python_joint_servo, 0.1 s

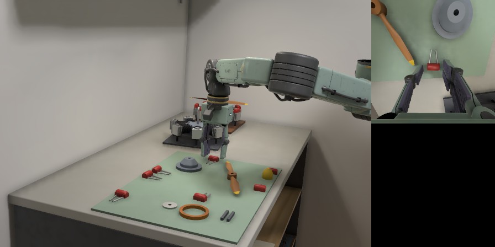R joints -64 104 91 116 78 83 -138, 661 40 38, 0 0 -100, 100 -6 0, 45. Torso joints 618. Base. Camera 260 1296 442, 36 -90 -24, -92 -38 5
arm.servo_j([-1.117, 1.809, 1.594, 2.030, 1.363, 1.446, -2.404])
arm.gripper.move(0.045)
torso.move(0.618)
base.move(0.000, 0.000, 0.000)

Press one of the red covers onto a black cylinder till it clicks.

arm.servo_j([-1.115, 1.800, 1.611, 2.036, 1.382, 1.433, -2.407])
